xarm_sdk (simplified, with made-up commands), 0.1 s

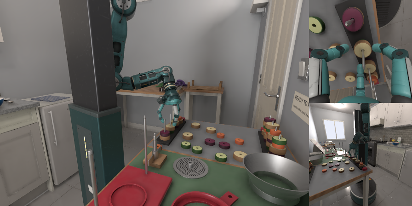R 188 -187 937, 0 0 -100, 53 85 0, 60, tips 0 -38 152, 34 19 152, -33 19 152. Base. Camera -469 -625 1231, 75 62 -25, 64 -77 -2
arm.set_servo_cartesian([188.2, -187.1, 936.6, 180.0, 0.1, 147.8])
arm.set_gripper_position(345)
arm.move_thumb(0.0, -37.7, 152.0)
arm.move_index(33.5, 19.4, 152.2)
arm.move_middle(-33.3, 19.2, 152.4)
base.move(0.0, 0.0, 0.0)

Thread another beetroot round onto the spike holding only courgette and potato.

arm.set_servo_cartesian([175.6, -216.9, 969.6, 180.0, 0.0, 147.7])
arm.set_gripper_position(353)
arm.move_thumb(0.0, -38.8, 151.9)
arm.move_index(33.7, 19.3, 152.2)
arm.move_middle(-33.6, 19.1, 152.5)
